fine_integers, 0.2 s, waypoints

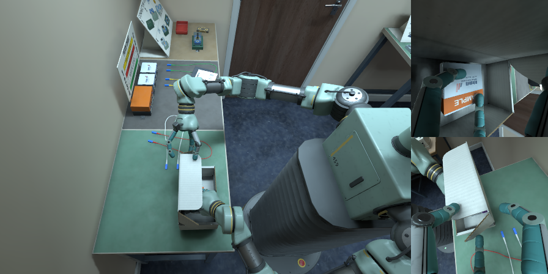R 605 -125 1057, 2 71 -71, 66 -54 -53, 82, tips 0 -49 147, 42 24 147, -43 25 146. L 575 -20 925, 48 -60 -64, 40 -50 77, 111, tips 0 118 122, 32 -18 147, -31 -18 146. Base. Camera 577 277 1774, -5 -55 -83, -100 3 4
60530,-12465,105729,-22385,-8274,-3665,8192,0,-4903,14674,4221,2427,14680,-4256,2459,14617,57465,-1995,92510,21597,7652,3584,11112,0,11771,12177,3186,-1789,14670,-3144,-1841,14615,0,0,0

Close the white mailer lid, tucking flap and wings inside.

60714,-12524,105499,-22445,-8292,-3693,7932,0,-4467,14654,4244,2451,14682,-4284,2481,14620,57481,-1937,92050,21653,7697,3588,11475,0,10676,13073,3431,-2271,14736,-3291,-2386,14722,1,-5,-3
